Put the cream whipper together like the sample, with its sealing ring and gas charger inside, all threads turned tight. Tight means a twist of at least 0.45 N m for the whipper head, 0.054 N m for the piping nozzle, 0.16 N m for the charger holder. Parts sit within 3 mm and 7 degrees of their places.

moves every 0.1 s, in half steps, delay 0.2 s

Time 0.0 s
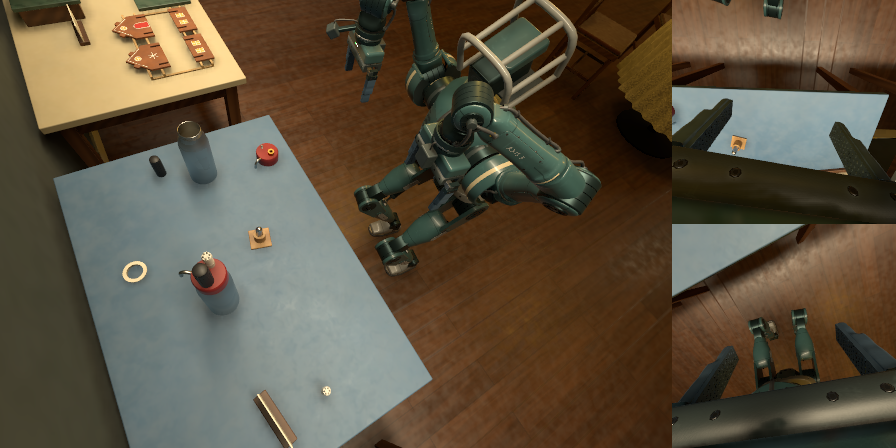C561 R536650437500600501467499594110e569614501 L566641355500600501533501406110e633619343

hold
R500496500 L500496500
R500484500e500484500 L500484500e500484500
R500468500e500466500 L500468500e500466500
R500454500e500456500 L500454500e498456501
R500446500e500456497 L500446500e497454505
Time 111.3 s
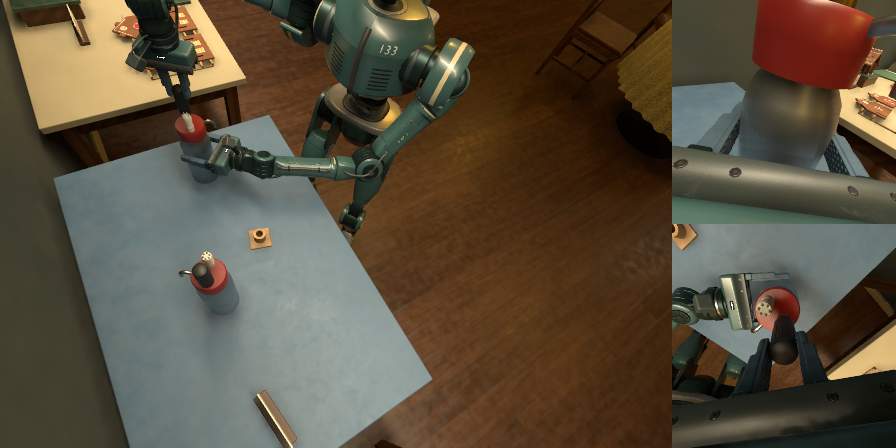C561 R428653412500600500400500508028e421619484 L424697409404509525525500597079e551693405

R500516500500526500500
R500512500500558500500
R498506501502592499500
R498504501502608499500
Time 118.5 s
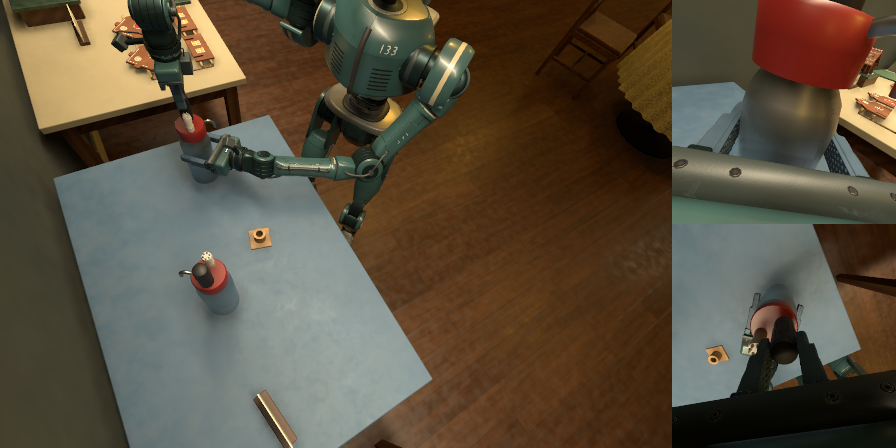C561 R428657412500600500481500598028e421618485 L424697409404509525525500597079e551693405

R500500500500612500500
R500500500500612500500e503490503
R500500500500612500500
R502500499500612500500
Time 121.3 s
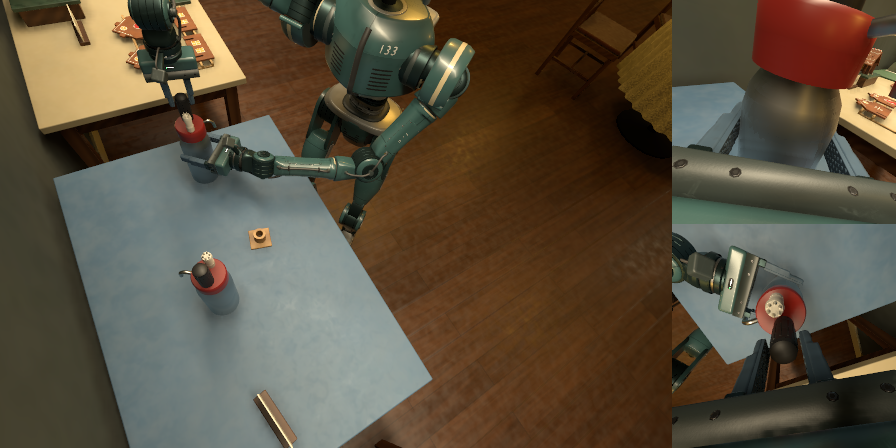C561 R428658412500600500406500466039e424610487 L424697409404509525525500597079e551693405

R500498500500478500500
R500498500500452500500
R498500501500422500500
R500498500500400500500e499504498
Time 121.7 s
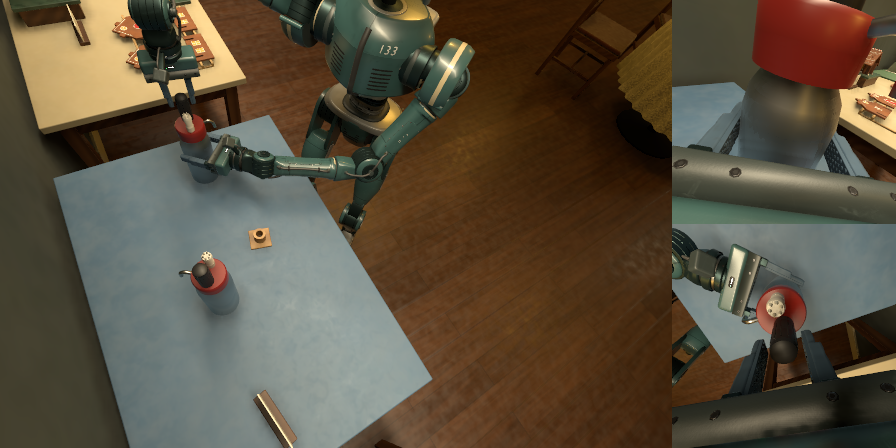C561 R428657412500600500409500459039e424610487 L424697409404509525525500597079e551693405

R500498500500390500500
R500500500498388501500
R498502501498388501500
R500500500500388500500e499504498
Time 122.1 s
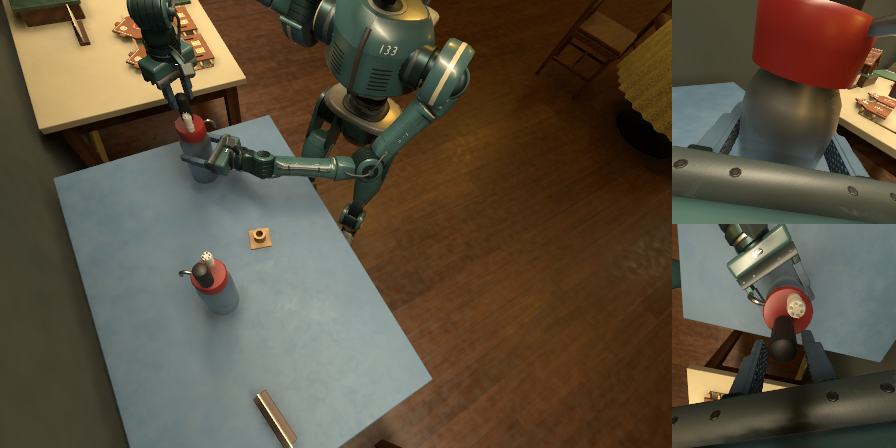C561 R428657412500600500456500410039e423611486 L424697409404509525525500597079e551693405

R500500500500388500500
R500498500498388501500
R500500500500386500500
R500500500500386500500
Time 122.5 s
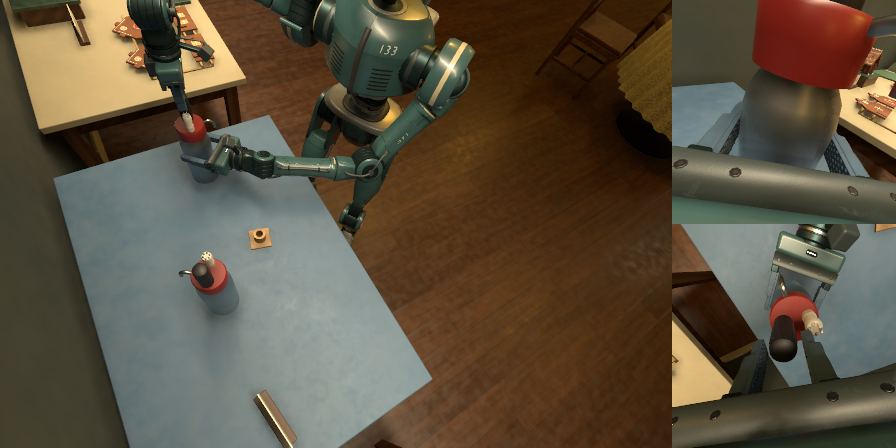C561 R428657412500600500538500408039e422613486 L424697409404509525525500597079e551693405

R500500500500388500500e499504498
R500500503500388500500
R500500500498386501500
R500502500498388501500
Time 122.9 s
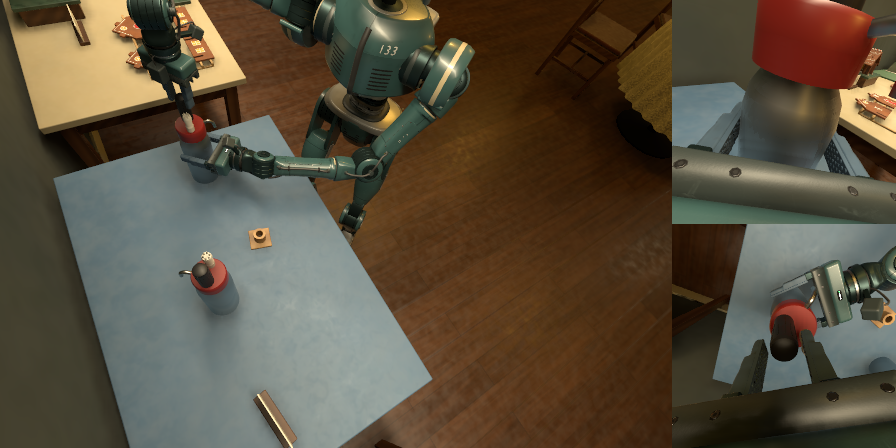C561 R428657412500600500595500468039e422615486 L424697409404509525525500597079e551693405

R500500500500388500500e499506498
R500500500500388500500
R500500500500388500500
R500500500500386500500e500500497
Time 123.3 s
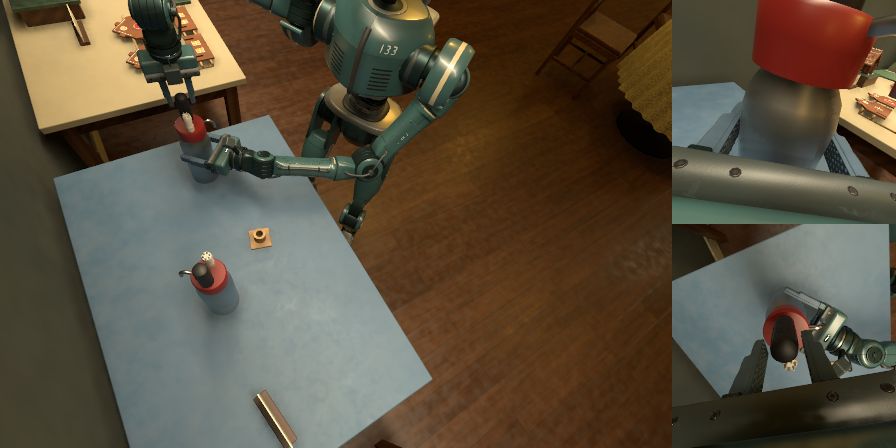C561 R428657412500600500587500550039e421617486 L424697409404509525525500597079e551693405

R500500500500388500500
R500500500500392500500
R500500500500410500500
R500500500500436500479
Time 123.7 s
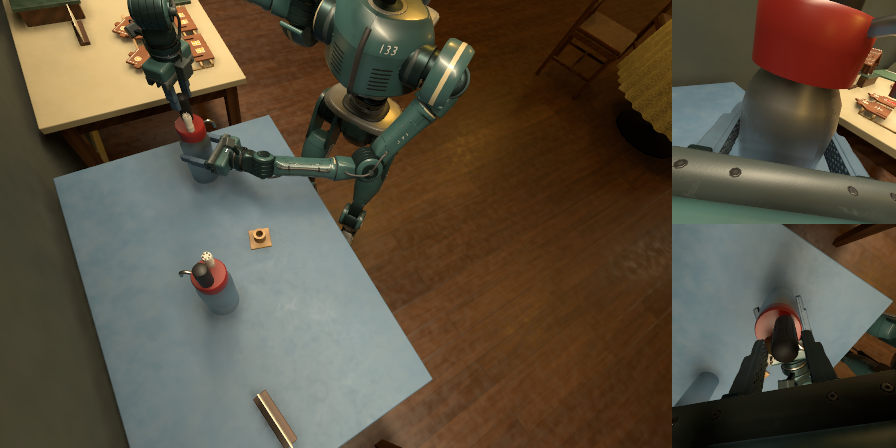C561 R428657412500600500520500598039e421618485 L424697409404509525525500597079e551693405

R500500500500466500500
hold
hold
R500500500500504500500
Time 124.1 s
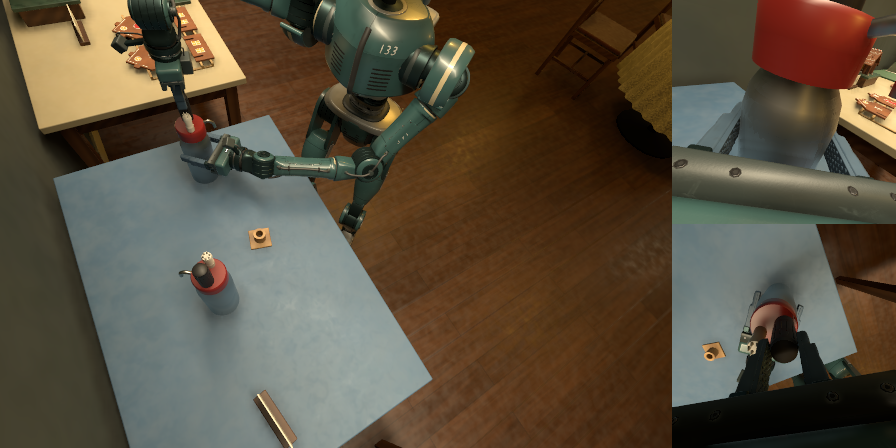C561 R428657412500600500470500595029e421619485 L424697409404509525525500597079e551693405

R500500500500524500500
R500500500500548500500
R500500500500578500500e503490503
R500500500500602500500
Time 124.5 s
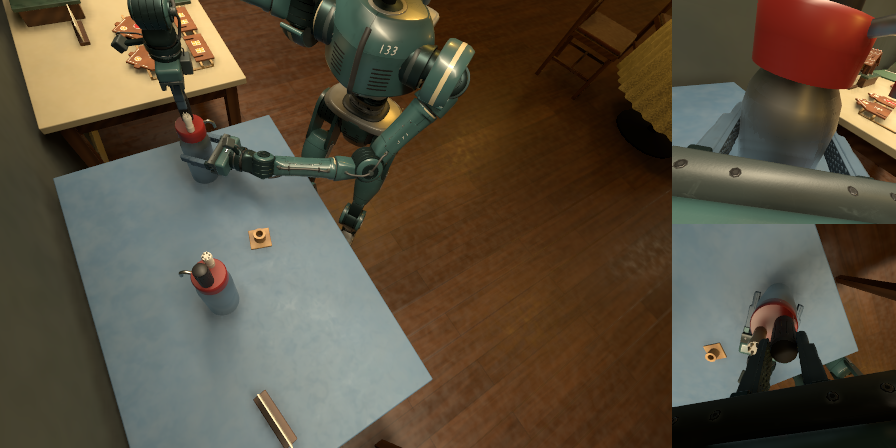C561 R428657412500600500477500597028e421619485 L424697409404509525525500597079e551693405

R500500500500610500500
R500500500500612500500
R500500500500612500500e501492502
R500500500500612500500
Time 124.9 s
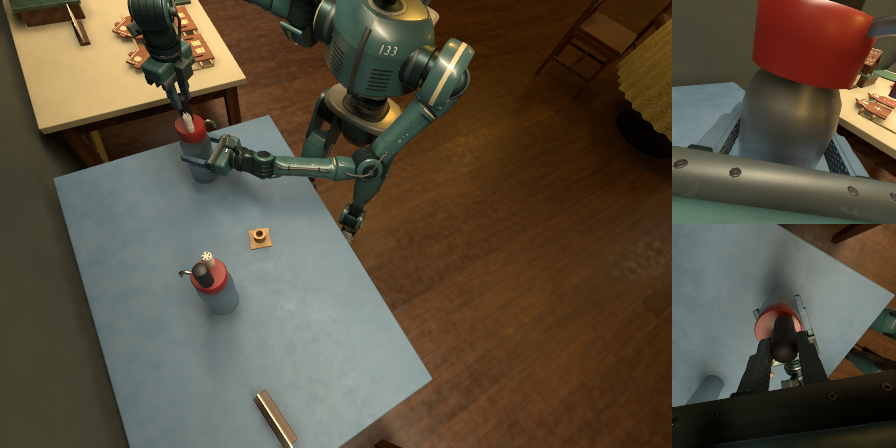C561 R428657412500600500545500589028e421618485 L424697409404509525525499597079e551693405

R500500500500614500500
R500500500500614500500e503490500
R500500500500612500500
R500500500500612500500
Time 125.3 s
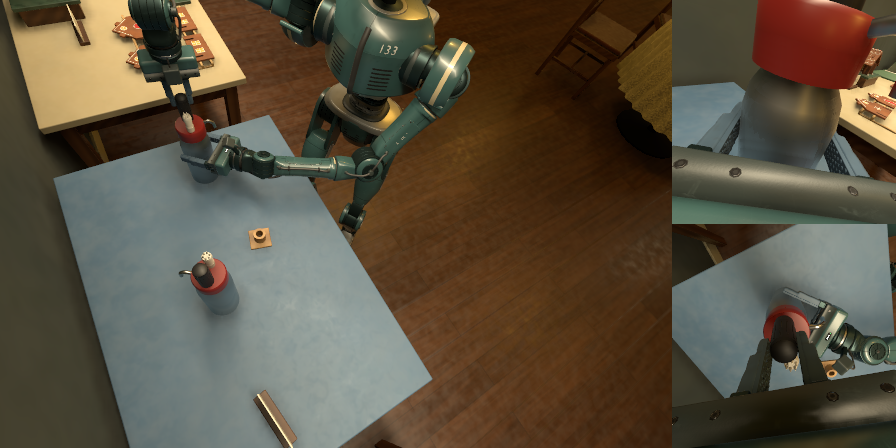C561 R428657412500600500597500526028e421617486 L424697409404509525525500597079e551693405

R499500498500614500500e503490500
R499500498500614500500
R500500500500612500500
R500500500500612500500
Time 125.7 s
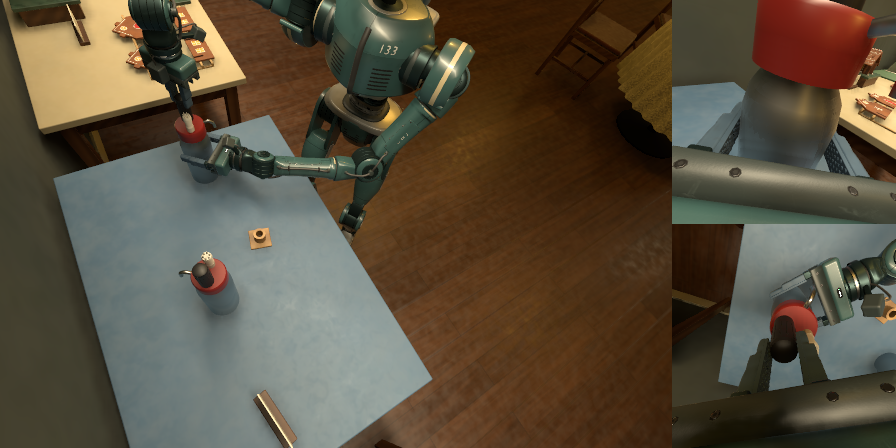C561 R428657412500600500583500444028e422615486 L424697409404509525525499597079e551693405

R500500500500614500500e504488502
R499500498500612500500
R500500500500612500500
R498500501500612500500e504488502
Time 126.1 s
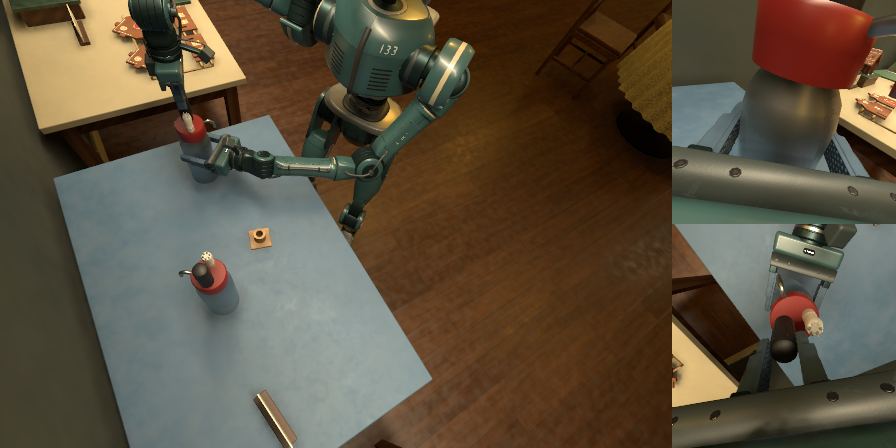C561 R428658412500600500512500401028e422613486 L424697409404509525525500597079e551693405

R500500500500612500500
R500500500500610500500
R500500500500590500500
R500500500500562500500
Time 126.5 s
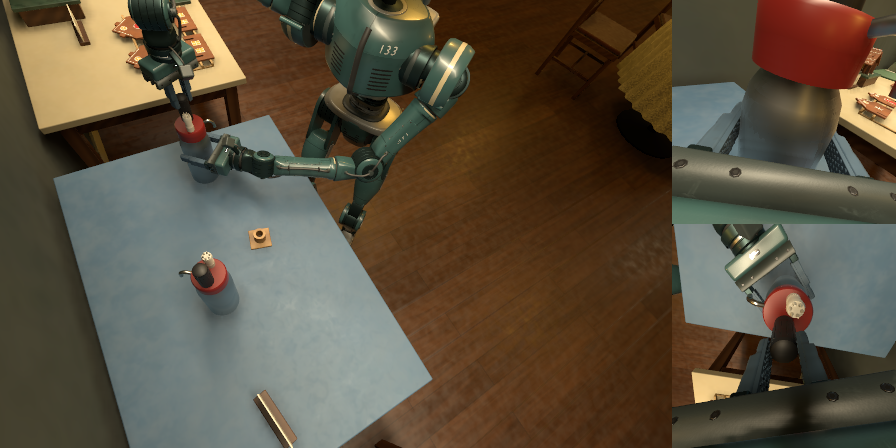C561 R428658412500600500434500425028e423611487 L424697409404509525525500597079e551693405

R500500500500534500500
hold
hold
R500500500500500500511
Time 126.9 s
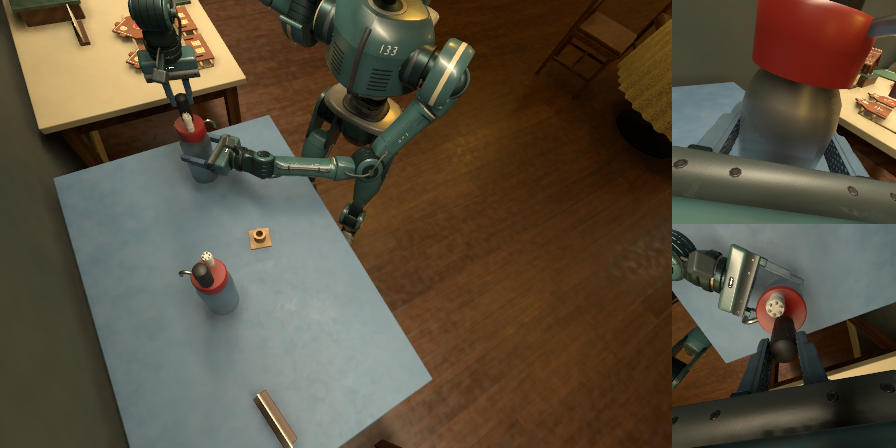C561 R428658412500600500406500465028e424610487 L424697409404509525525500597079e551693405

hold
hold
hold
R498500501500496500500
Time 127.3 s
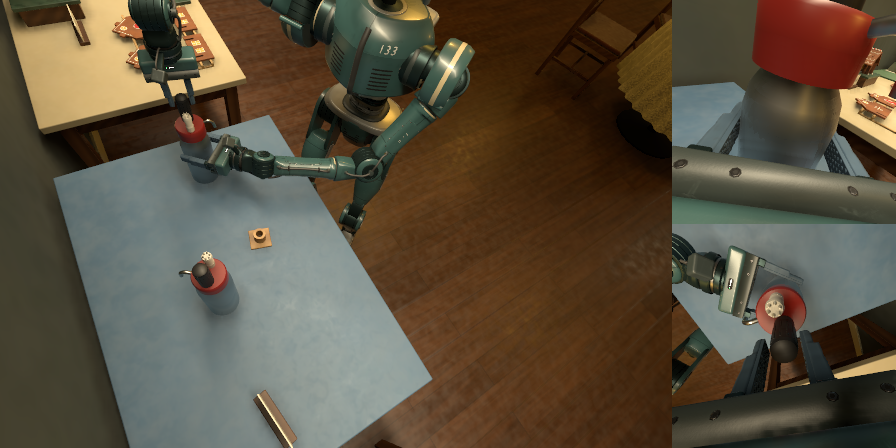C561 R428658412500600500406500466039e424610487 L424697409404509525525500597079e551693405

R498498501500476500500
R500498500500452500500e500498500
R500500500500422500500
R500498500500400500500
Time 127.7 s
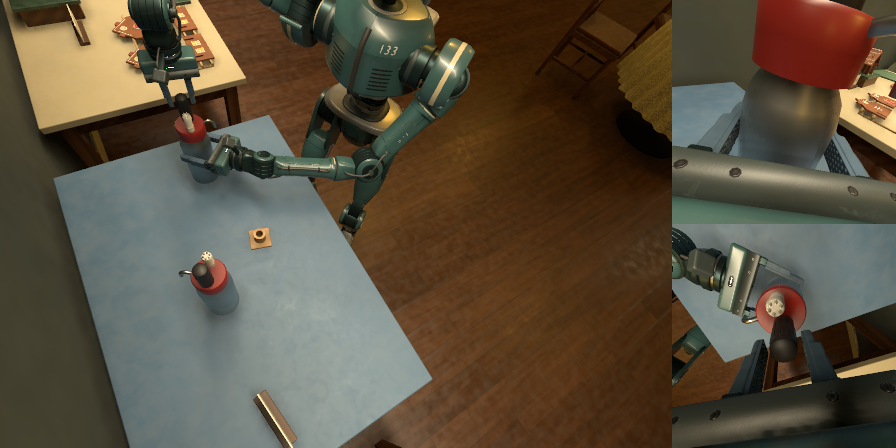C561 R428657412500600500409500459039e423610487 L424697409404509525525500597079e551693405

R500500500500390500500
R500500500500388500500
R500500500500388500500e498506501
R500500500500386500500
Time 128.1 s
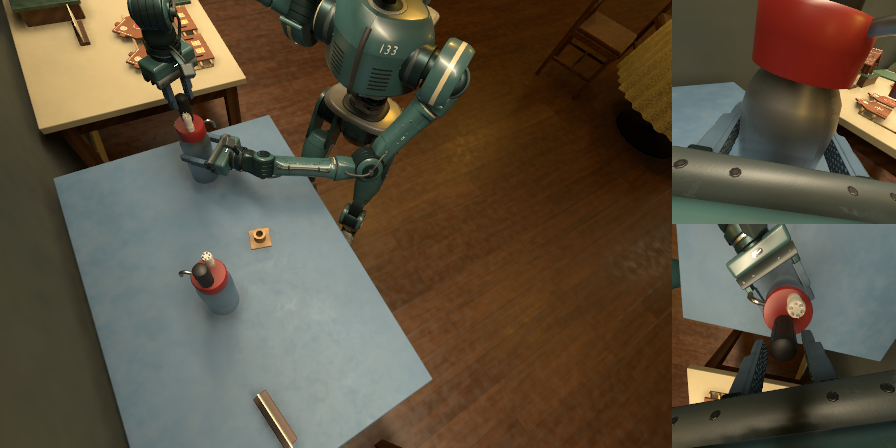C561 R428657412500600500456500410039e423612486 L424697409404509525525500597079e551693405

R500500500500386500500
R498500501500386500500
R498500501499388498500e498504501
R500500500499388498500
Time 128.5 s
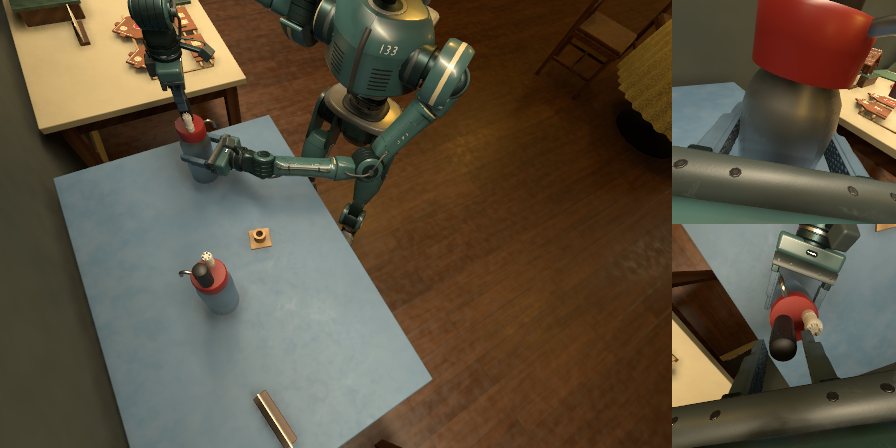C561 R428657412500600501539501408039e422614486 L424697409404509525525500597079e551693405

R500500500498386501500
R500500500498388501500
R500500500500388500500
R500500500500388500500e500502497
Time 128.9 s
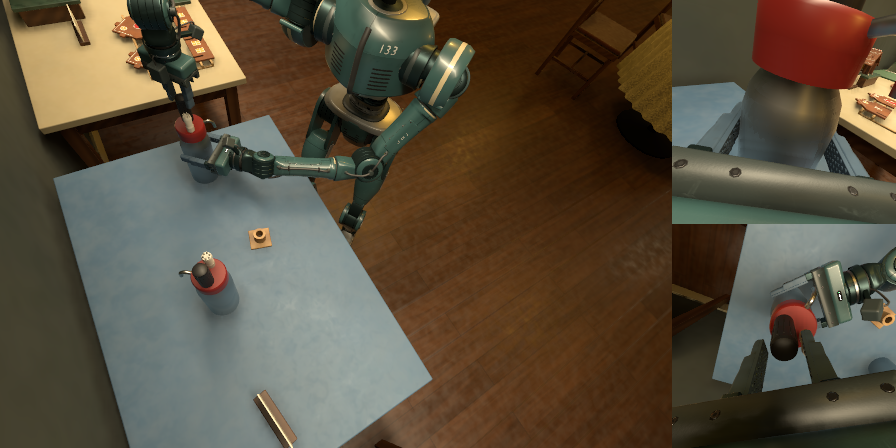C561 R428657412500600500595500469039e422615486 L424697409404509525525500597079e551693405

R500500500500388500500
R500500500500386500500
R500500500500386500500
R500500500500388500500e499504498
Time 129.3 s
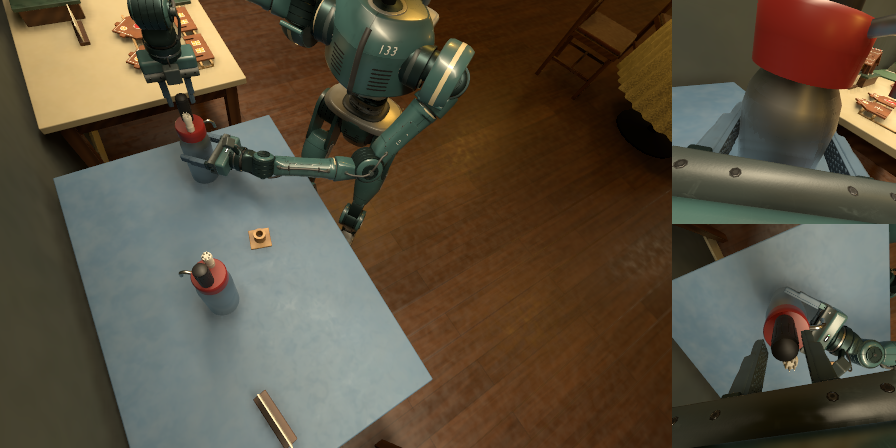C561 R428657412500600500586500550039e421617486 L424697409404509525525500597079e551693405

R501500502500388500500
R500500500500392500500
R500500500500412500500
R500500500500436500479
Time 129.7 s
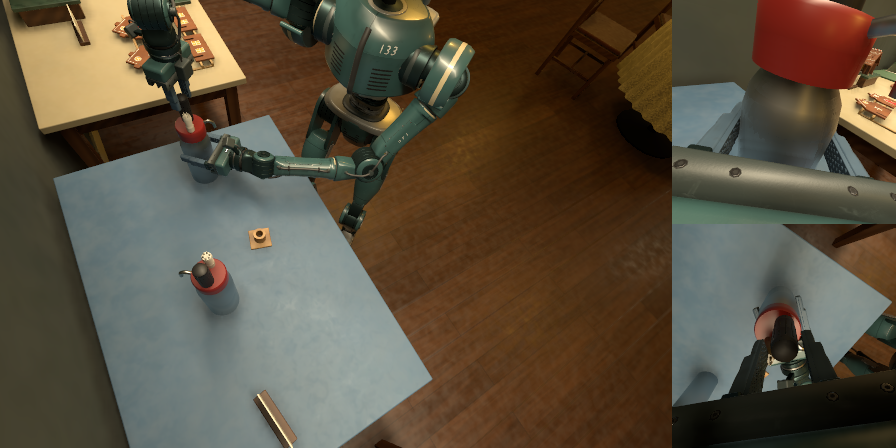C561 R428657412500600500519500598039e421618485 L424697409404509525525500597079e551693405

R500500500500466500500
hold
hold
R500500500500500500500
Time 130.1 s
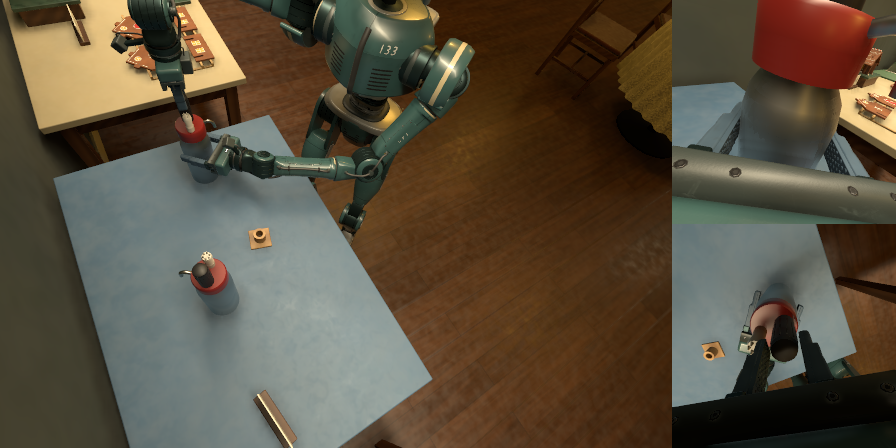C561 R428657412500600500470500595029e421620485 L424697409404509525525500597079e551693405

hold
R500500500500504500500
R500500500500524500500e501494504
R500500500500550500500
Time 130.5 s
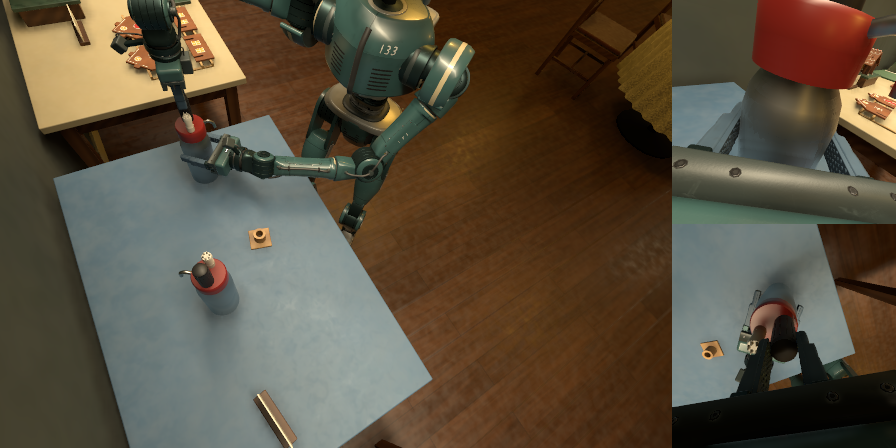C561 R428657412500600500469500595028e421620485 L424697409404509525525500597079e551693405

R500500500500580500500
R500500500500602500500
R500500500500612500500e503490503
R500500500500614500500
